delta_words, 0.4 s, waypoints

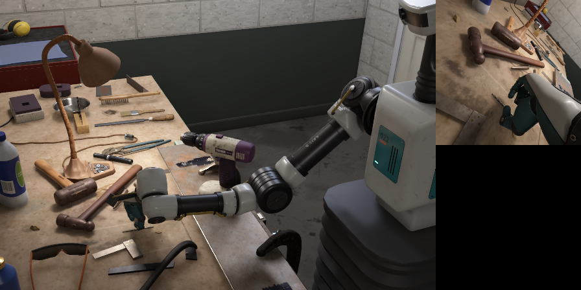R -223 878 1118, 0 100 1, -52 -1 86, 8, tips 18 30 106, 18 63 108, 6 43 74, -10 40 66, -21 39 60. Camera 1800, 1 48 88, 100 -1 0

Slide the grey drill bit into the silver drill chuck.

R right 2 down 29 tipaway 0 open 1t500500500i500500500m500500500r500500499l501500500
